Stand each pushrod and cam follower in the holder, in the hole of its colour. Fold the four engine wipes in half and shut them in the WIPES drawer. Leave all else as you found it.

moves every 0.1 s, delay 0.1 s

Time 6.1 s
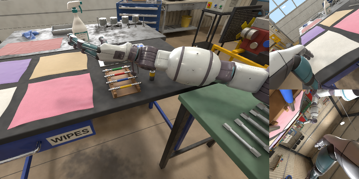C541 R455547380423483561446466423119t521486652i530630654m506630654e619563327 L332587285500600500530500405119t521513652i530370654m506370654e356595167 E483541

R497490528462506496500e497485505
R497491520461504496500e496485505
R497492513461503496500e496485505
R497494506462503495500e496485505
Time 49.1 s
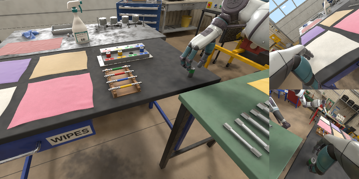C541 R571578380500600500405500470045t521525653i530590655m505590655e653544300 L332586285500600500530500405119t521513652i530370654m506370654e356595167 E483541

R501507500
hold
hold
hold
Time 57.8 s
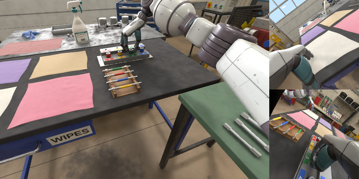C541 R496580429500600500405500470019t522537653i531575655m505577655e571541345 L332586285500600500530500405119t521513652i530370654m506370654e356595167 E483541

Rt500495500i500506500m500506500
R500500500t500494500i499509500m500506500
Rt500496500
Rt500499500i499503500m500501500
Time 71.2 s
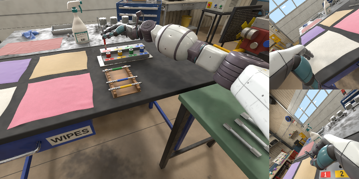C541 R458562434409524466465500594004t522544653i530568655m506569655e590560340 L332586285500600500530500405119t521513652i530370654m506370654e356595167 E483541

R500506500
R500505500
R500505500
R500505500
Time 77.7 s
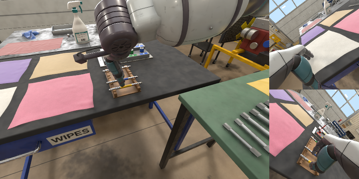C541 R487579350519598508465499594030t521533653i530583655m505583655e600502332 L332586285500600500530500405119t521513652i530370654m506370654e356595167 E483541

R500519500e496507504
R500513500
R500508499
R499504500
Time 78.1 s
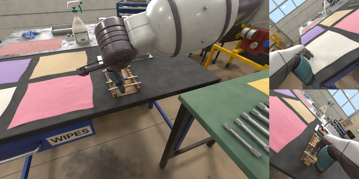C541 R487585350520598508465500594030t521533653i530583655m505583655e599504333 L332586285500600500530500405119t521513652i530370654m506370654e356595167 E483541

hold
R500500500
Rm501501500
hold
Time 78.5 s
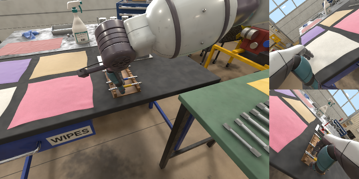C541 R487585350520598508465500594029t521533653i530583655m505582655e598505334 L332586285500600500530500405119t521513652i530370654m506370654e356595167 E483541

Rt500501500i500497500m500498500
Rt500505500i500494500m500495500
R500500499i500494500
Ri500494500m500495500
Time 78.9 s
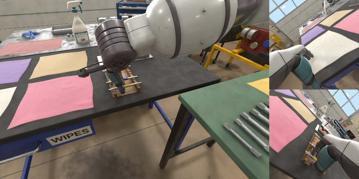C541 R487585350520598508465500594024t521535653i530579655m506579655e598504334 L332586285500600500530500405119t521513652i530370654m506370654e356595167 E483541

Rt500504500i500494500m500495500
Ri500494500m500495500
Rt500504500i500493499m500494499
Rt500504500i500493499m500495499
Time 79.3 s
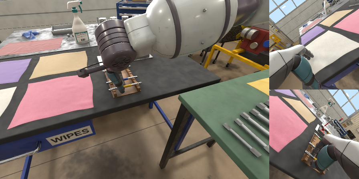C541 R487585350520598508465500594012t522540653i530572655m506573655e598504334 L332586285500600500530500405119t521513652i530370654m506370654e356595167 E483541

Rt500504500i500498500m500495500
Rt500504500m500501500
Rt499500500i499498499m500499500
Rt500507498i499492497m500497498
Rt501514495i499487495m500493497
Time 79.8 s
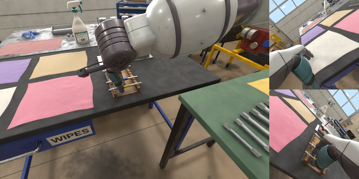C541 R487585350520598508465500594008t521543653i530571655m506572655e598504334 L332586285500600500530500405119t521513652i530370654m506370654e356595167 E483541

Rt502520493i500484494m500492496
hold
hold
hold
hold
Rm501493497
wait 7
R500495499
R500488499
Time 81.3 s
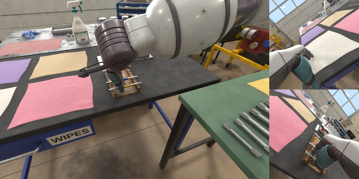C541 R487586350520598508465500594004t522545653i531569655m506570654e598505334 L332586285500600500530500405119t521513652i530370654m506370654e356595167 E483541

R500478501500500501500
R500472504499500502500e508489493
R500474513497500506500e517496492
R500478523496500511500e526506491
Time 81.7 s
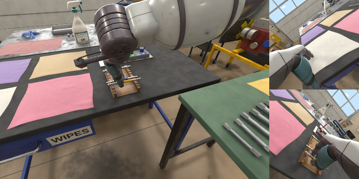C541 R487576351517598507465500594004t521545653i531568655m506570654e603501331 L332586285500600500530500405119t521513652i530370654m506370654e356595167 E483541

R502483529495500514500e531512490
R501485531494500516500e528516491
R500485531494500516500e526517492
R501485531495500516500e523516492
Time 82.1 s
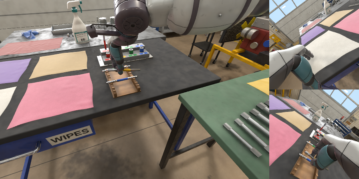C541 R486569361500600499465500594004t521545653i531568655m506570654e612505328 L332586285500600500530500405119t521513652i530370654m506370654e355595167 E483541

R501486531495500516500
R501486532494500517500
R500487532494501517500
R501487532495501516500
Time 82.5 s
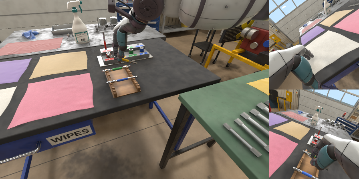C541 R485563375477597490464501593004t521545653i531568655m506570654e620512325 L332586285500600500530500405119t521513652i530370654m506370654e356595167 E483541

R500487531495500516500e510514497
R500487531495500516500e508514498
R500488531495501516500e504513500
R500490532494501516500t503519494m500492497
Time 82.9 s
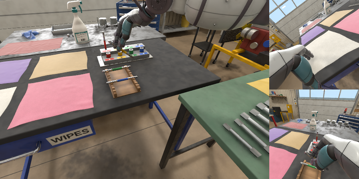C541 R483556388455588482464500593004t521545653i531568655m506570654e623519325 L332586285500600500530500405119t521513652i530370654m506370654e356595167 E483541

R499492534494500516500
R497496535495500516500
R496497537495501517500
R496498537495501517500e489525509
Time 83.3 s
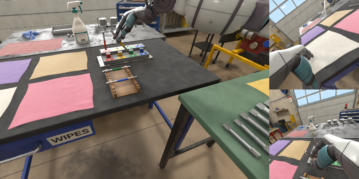C541 R481552404434571474464500593004t522544653i531568654m505570654e621530328 L332587285500600500530500405119t521513652i530370654m506370654e356596167 E483541

R497499537495501516500e486525510
R495498537494501516500e482528511
R495498537494500516500e478531511
R495499536495500516500
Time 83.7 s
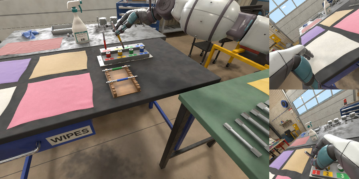C541 R479550418421553470465500594004t522544653i531568654m505570654e615538332 L332586285500600500530500405119t521513652i530370654m506370654e355595167 E483541

R496499534495501515500
R496501532495501513500
R495504526496501511500
R495508519497501508500
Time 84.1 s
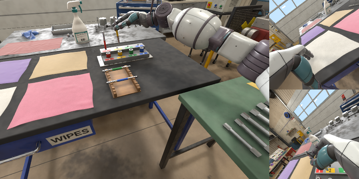C541 R477549433412533466464500593004t522544653i531568654m505570654e603551336 L332586285500600500530500405119t521513652i530370654m506370654e355595167 E483541

R496511512
R497512507500501502500e492507502
R498511504
R499507502
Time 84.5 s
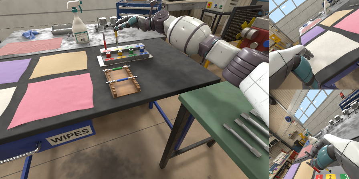C541 R475553439409525466465500594004t522544653i531568654m505570654e596557338 L332586285500600500530500405119t521513652i530370654m506370654e356595167 E483541

R499503501
hold
hold
hold
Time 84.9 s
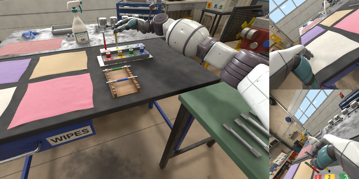C541 R474555440409525466465500594004t522544653i531568654m505570654e595558338 L332586285500600500530500405119t521513652i530370654m506370654e356595167 E483541

R501501500
R502502501499500500500
R501503501
R500503500
R500504500
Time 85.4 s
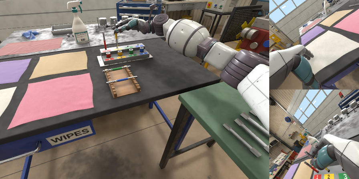C541 R475556440409524466465501594004t522544653i531568654m505570654e595559338 L332586285500600500530500405119t521513652i530370654m506370654e356595167 E483541

R501505500
R500506500
R500506500
R500505500
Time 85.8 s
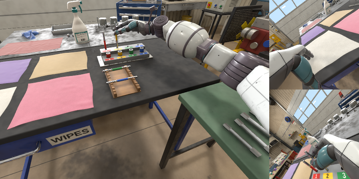C541 R475558440409524466465501594004t522544653i531568654m505570654e595560338 L332586285500600500530500405119t521513652i530370654m506370654e356595167 E483541

R500505500
R500505500
R500506500
R500506500
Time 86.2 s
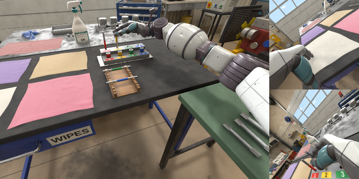C541 R475560440409524466465501594004t522544653i531568654m505570654e595561338 L332586285500600500530500405119t521513652i530370654m506370654e356595167 E483541

R500505500
R500505499
R500506499
R500506500
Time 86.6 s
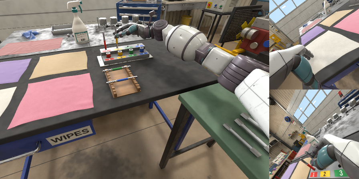C541 R475563440409524466465501594004t522544653i531568654m505570654e594563338 L332586285500600500530500405119t521513652i530370654m506370654e356595167 E483541

R500506500
R500505500
R500505500
R500505500
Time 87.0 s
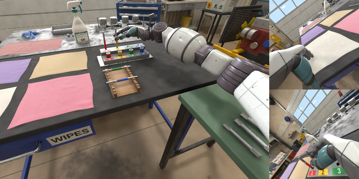C541 R475566440409524466465501594004t522544653i531568654m505570654e594565337 L332586285500600500530500405119t521513652i530370654m506370654e356595167 E483541

R500505500e499501501
R500505500e499501501
R500505500e499502500
R500505500e499502500
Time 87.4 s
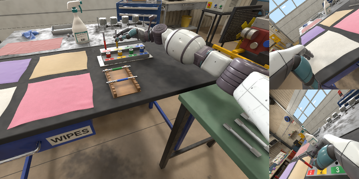C541 R475568440409524466465501594004t522544653i531568654m505570654e594565337 L332586285500600500530500405119t521513652i530370654m506370654e356595167 E483541

hold
hold
R500500500
hold
hold
